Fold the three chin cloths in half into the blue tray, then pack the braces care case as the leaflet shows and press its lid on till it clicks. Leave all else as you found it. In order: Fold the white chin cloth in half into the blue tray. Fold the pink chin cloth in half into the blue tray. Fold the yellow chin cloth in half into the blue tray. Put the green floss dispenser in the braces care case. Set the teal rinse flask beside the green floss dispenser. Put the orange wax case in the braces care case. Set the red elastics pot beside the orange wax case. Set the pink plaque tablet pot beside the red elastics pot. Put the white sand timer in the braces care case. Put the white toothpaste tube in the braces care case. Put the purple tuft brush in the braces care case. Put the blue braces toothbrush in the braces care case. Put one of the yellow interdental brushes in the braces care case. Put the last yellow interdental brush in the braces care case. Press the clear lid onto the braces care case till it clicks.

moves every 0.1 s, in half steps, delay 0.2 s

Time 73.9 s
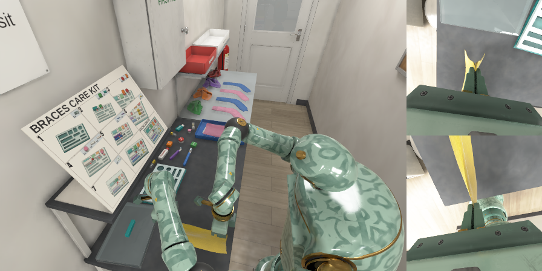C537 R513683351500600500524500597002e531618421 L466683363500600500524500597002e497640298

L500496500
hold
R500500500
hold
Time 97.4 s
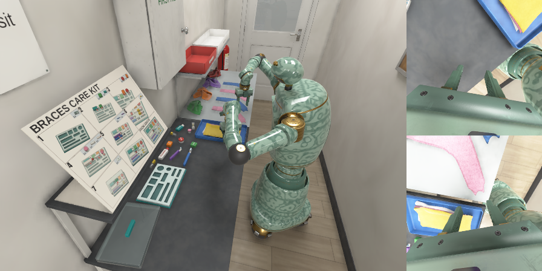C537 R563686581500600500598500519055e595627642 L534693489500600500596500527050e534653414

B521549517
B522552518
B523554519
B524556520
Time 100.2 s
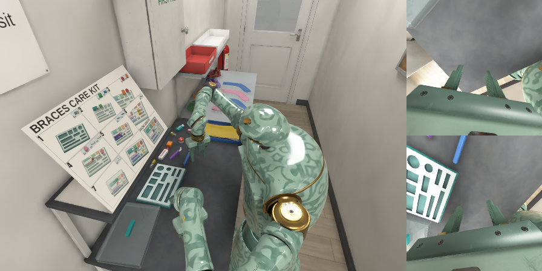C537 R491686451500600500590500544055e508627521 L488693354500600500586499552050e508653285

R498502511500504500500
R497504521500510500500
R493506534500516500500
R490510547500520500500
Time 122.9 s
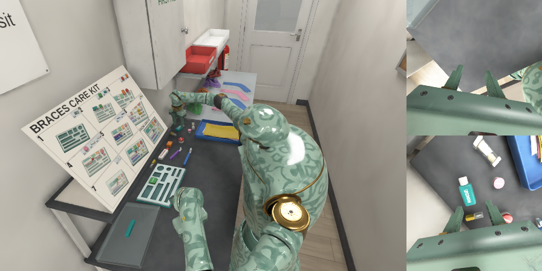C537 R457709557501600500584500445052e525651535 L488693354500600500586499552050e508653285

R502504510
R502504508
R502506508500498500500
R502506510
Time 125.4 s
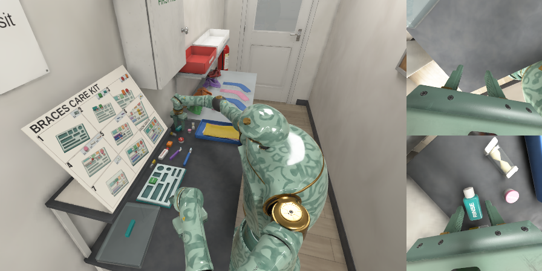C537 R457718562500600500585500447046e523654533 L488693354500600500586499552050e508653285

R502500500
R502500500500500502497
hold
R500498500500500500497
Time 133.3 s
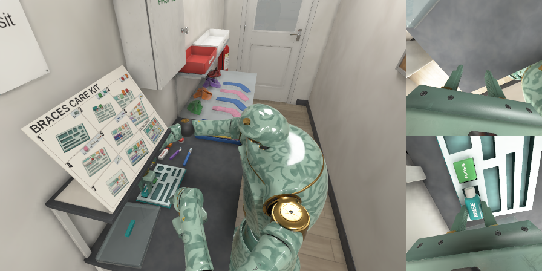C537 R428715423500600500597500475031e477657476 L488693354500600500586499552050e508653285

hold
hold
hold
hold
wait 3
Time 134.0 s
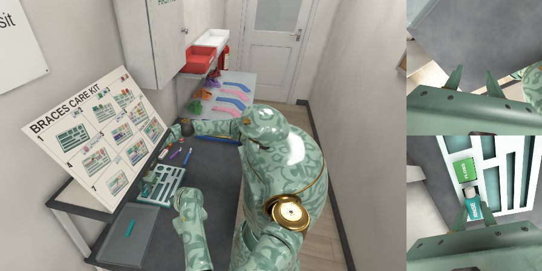C537 R428715423500600500597500475031e477657476 L488693354500600500586499552050e508653285

R502498498
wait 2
R502500500
R502502500
R500504500
R500504500
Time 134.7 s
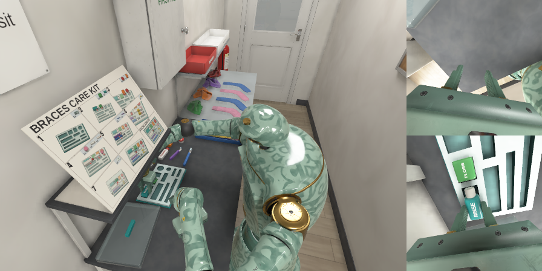C537 R428715422500600500597500475031e477657476 L488693354500600500586499552050e508653285

R502504500
R502504500
R502504502
R500504502
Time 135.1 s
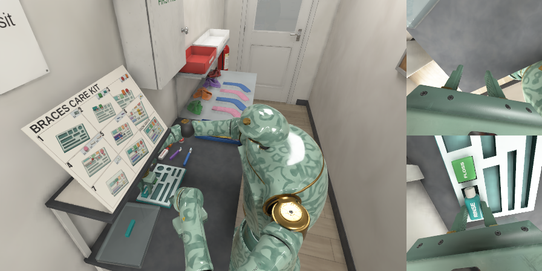C537 R428716422500600500597500475031e477658476 L488693354500600500586499552050e508653285

R500504500
R500506500500502500500
R500498500500500500500
hold
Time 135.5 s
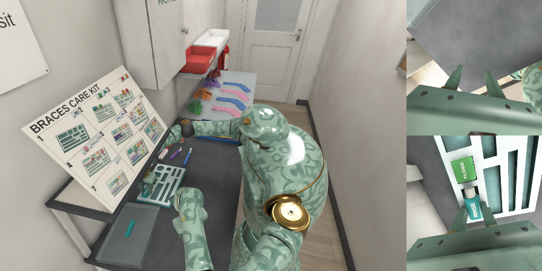C537 R428717422500600500597500475031e478658476 L488693354500600500586500552050e508653285

hold
hold
hold
R502500500
R502500500500502500509
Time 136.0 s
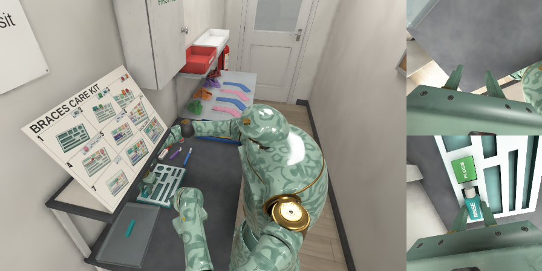C537 R428717422500600500597500475031e477658476 L488693354500600500586499552050e508653285

hold
hold
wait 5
R502490500500498500500
R500480502
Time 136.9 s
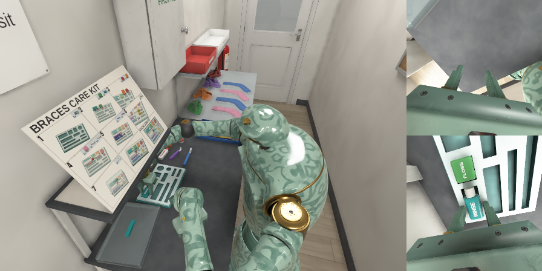C537 R428717422500600500597500474040e478658476 L488693354500600500586499552050e508653285

R500474502
R500476500
R500484500
hold
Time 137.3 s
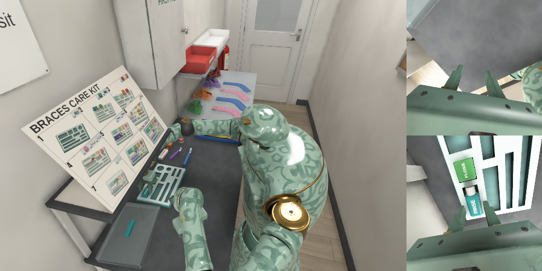C537 R428712422499600500597500475040e477656476 L488693354500600500586499552050e508653285

hold
hold
R507500513500498500508
R513500530
R517498548
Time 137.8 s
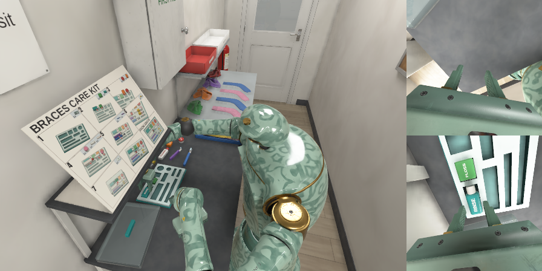C537 R428712423500600500597500476040e477655477 L488693354500600500586499552050e508653285

R521498559
R524500571
R525500578
R524498581
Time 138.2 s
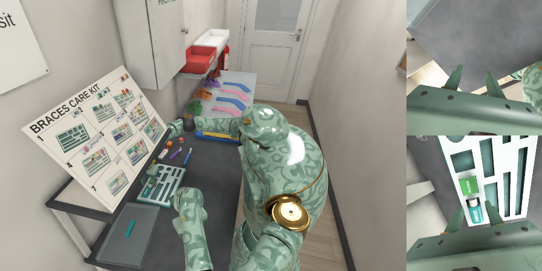C537 R432712434499600500597501476048e481655490 L488693354500600500586499552050e508653285

R524498581
R522500581
R520500582
R520498580
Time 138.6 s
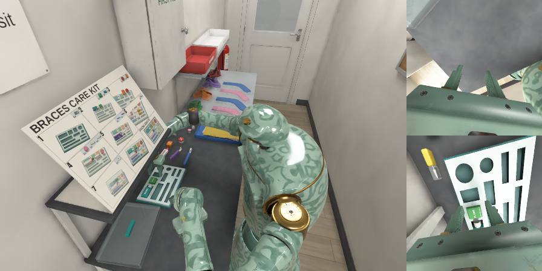C537 R437712451499600499597501476048e489654505 L488693354500600500586499552050e508653285

R520496580500500498500
R515494579498500498500
R509490580496500501500
R504488581494500501500
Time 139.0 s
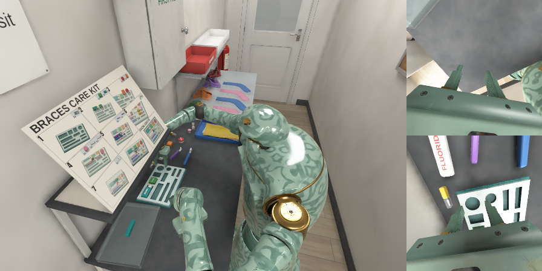C537 R441711469500600499597500476048e498653517 L488693354500600500586499552050e508653285

R500486582494500501500
R500488582494500501500
R502492582494500501500
R506496581494500501500
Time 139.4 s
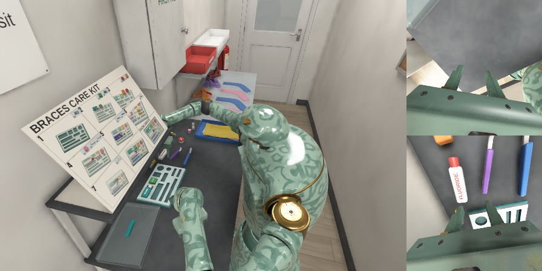C537 R441709487499600495597500476048e507652524 L488693354500600500586499552050e508653285

R507498580494500501500
R508500574494500501500
R508500566494500501500
R507498550494500501500
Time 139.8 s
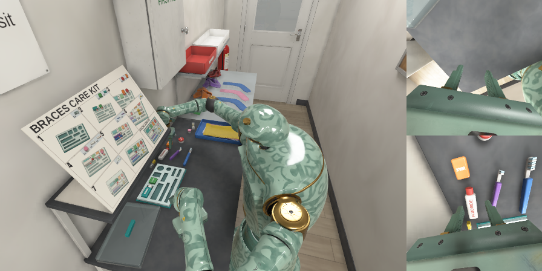C537 R442708504498599490597500477048e514651529 L488693354500600500586499552050e508653285

R506498536
R504500520
hold
hold
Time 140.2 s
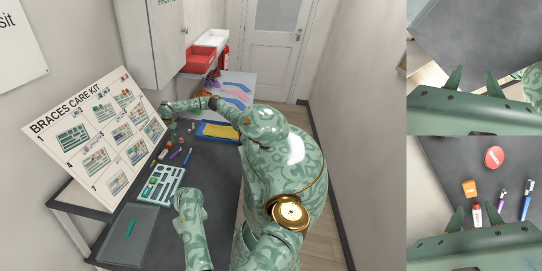C537 R444708514497599486597500477048e517651531 L488693354500600500586499552050e508653285

hold
R500500502
R501502506
R502504508
R502504510500502502500
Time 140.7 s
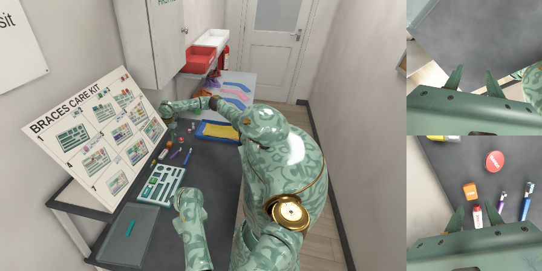C537 R444709515497599486597500477048e517651531 L488693354500600500586499552050e508653285

R502504510
R502506508
R502506508
R502506510500502500500
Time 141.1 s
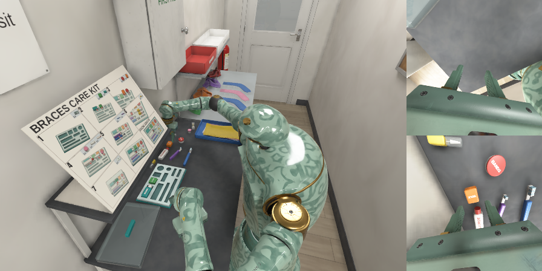C537 R444710517496599487597500476048e518652531 L488693354500600500586500552050e508653285

R502506508
R503508505
R501510504
R501510504500502500500
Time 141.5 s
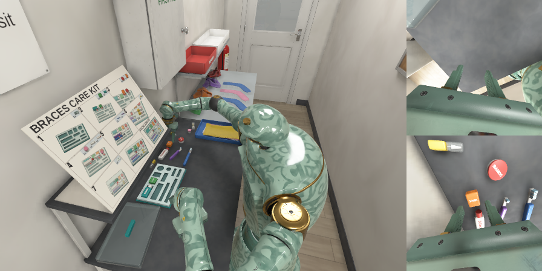C537 R444712518496599487597500475048e519652531 L488693354500600500586499552050e508653285

R501508504
R502508502
R502510500
R500512500
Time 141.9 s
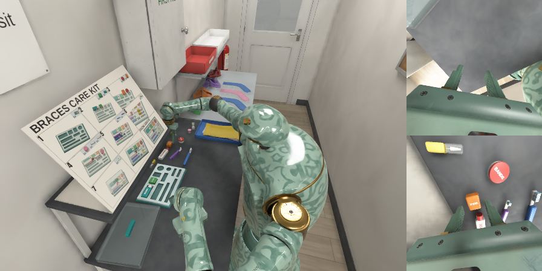C537 R444714519496599487597500474048e519653531 L488693354500600500586499552050e508653285

R500510500
R502510500
R502510500
R500508500
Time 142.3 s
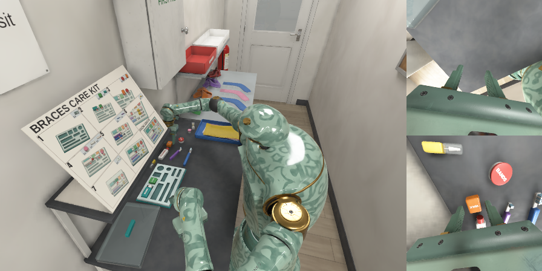C537 R444717519496599487597500474048e518654531 L488693354500600500586499552050e508653285

R500504500
hold
hold
R502498500500500500497
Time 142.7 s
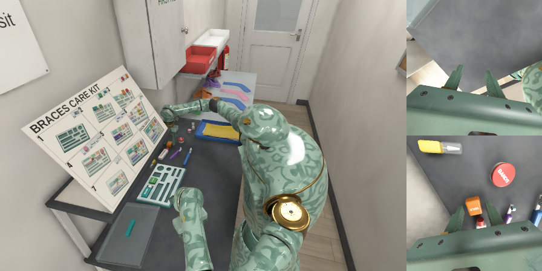C537 R444718519496599487597500474048e518654531 L488693354500600500586499552050e508653285

hold
R500500500500500500497
hold
R502498500500500500497
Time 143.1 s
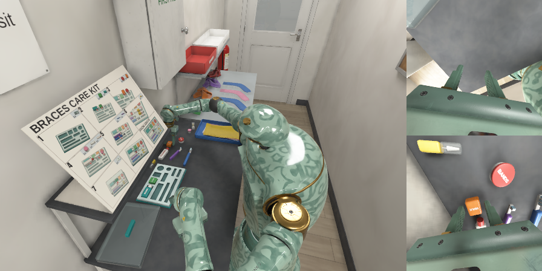C537 R444718519496599487597500474042e518654531 L488693354500600500586499552050e508653285

R502498500
R500498500500500502497
hold
R502498500500500500497
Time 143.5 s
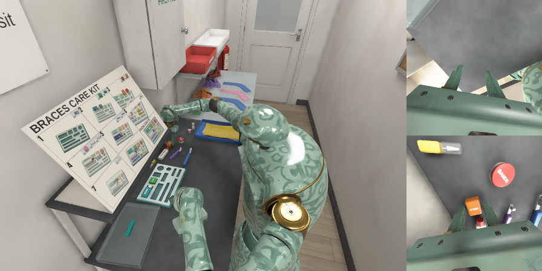C537 R444718519496599487597500474036e518654531 L488693354500600500586499552050e508653285

hold
R500500500500500500497
R500500500
R502500500500500500497
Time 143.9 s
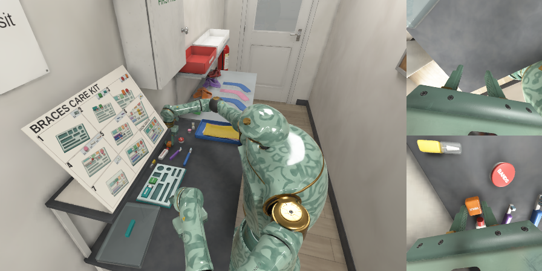C537 R444718519496599487597501474030e518654531 L488693354500600500586499552050e508653285

R502498500
hold
hold
hold
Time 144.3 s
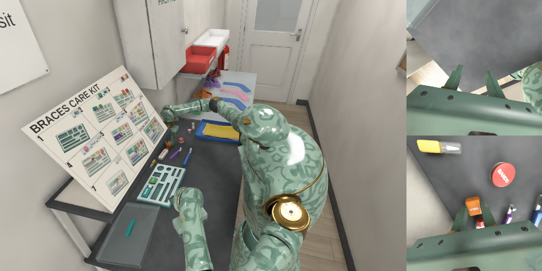C537 R444718519496599487597500474029e518654531 L488693354500600500586499552050e508653285

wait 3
R502484498
R503468493500502500500
R505460487500508500500
R506464480500512498500
R505478474500522498500
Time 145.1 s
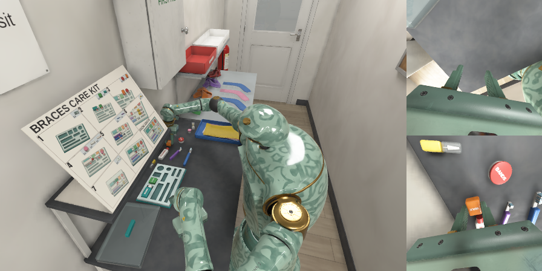C537 R445714518496599487596501473029e519653532 L488693354500600500586499552050e508653285

R503490467500530500500
R504496462500534500500
R505498458500536500500
R504498452500534500500
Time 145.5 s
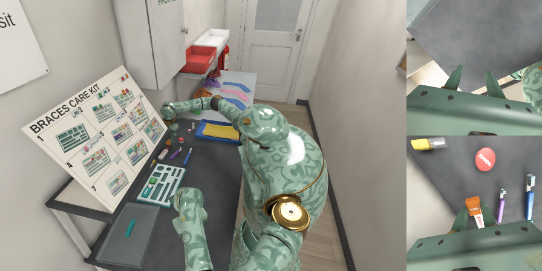C537 R445710512494599488590500456029e520652532 L488693354500600500586499552050e508653285

R503498450498534500500
R501498451498536500500
R501498451500536500500
R499498451500534500500
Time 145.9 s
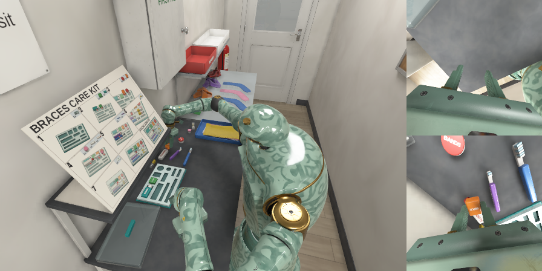C537 R446710502491599489575500434029e519653532 L488693354500600500586499552050e508653285

R497498451500534500500
R494500454500536500500
R493500459500536500500
R493500461500534500500
